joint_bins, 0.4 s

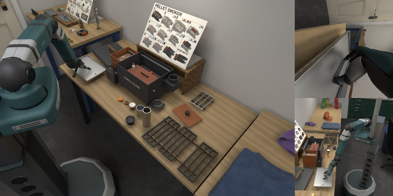R joints -73 80 79 -35 -60, 281 645 798, 64 32 -69, -45 89 0, 43, tips 16 7 125, 15 85 125, 6 45 63. Torso joints 765. Base. Camera 306 -643 1658, 24 67 -70, 94 -34 1

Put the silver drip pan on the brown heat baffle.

128 99 158 126 128 75 128 128 128 128 128 128 128 128 128 128 128 128 128
